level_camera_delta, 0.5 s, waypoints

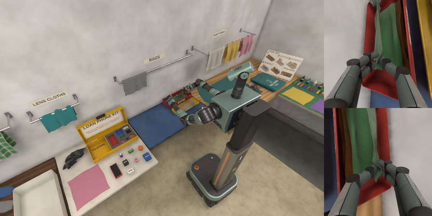R 220 1209 1557, -68 69 22, -45 -64 62, 0, tips 0 -6 146, 12 4 147, -12 5 148. L 74 1210 1430, 15 63 76, 45 64 -62, 0, tips 0 7 147, 12 -6 148, -12 -4 148. Base. Camera 2072, -2 69 73, 100 3 0

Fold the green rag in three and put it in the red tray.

R505498493497500498500t500513494i500490496m500489495 L506497493496500497500t500485493i500514494m500510495 B500500500
